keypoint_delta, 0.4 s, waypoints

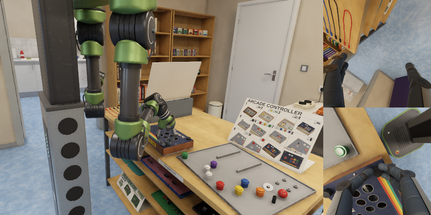R 41 492 977, 0 100 -1, -98 0 -18, 13, tips 0 -16 145, 12 11 145, -12 16 146. L -484 425 1405, -17 83 53, -50 39 -78, 126, tips 0 75 145, 12 -74 147, -12 -74 147. Base. Camera 1366, 1 29 96, 100 -4 0

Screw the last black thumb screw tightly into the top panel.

R500499501487501491511501509t500517492i500487495m500486494 L500500500 B500500500
